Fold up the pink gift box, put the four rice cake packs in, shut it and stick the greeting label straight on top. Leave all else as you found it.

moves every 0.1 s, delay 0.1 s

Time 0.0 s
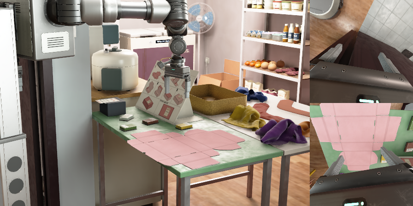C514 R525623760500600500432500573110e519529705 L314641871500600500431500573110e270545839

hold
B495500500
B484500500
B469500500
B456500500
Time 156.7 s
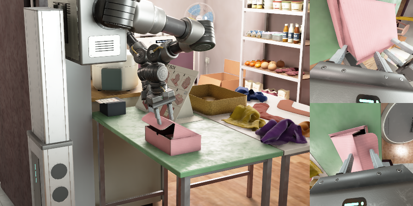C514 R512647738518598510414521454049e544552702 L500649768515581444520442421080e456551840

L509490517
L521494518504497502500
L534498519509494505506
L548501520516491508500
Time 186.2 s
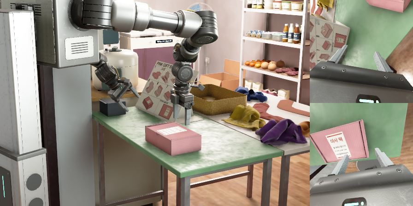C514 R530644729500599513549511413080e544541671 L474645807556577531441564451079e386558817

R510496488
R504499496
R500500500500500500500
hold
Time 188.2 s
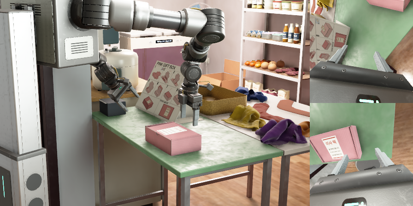C514 R535642722499599515549514414080e547539661 L474645808556577531441564451079e386558817

done
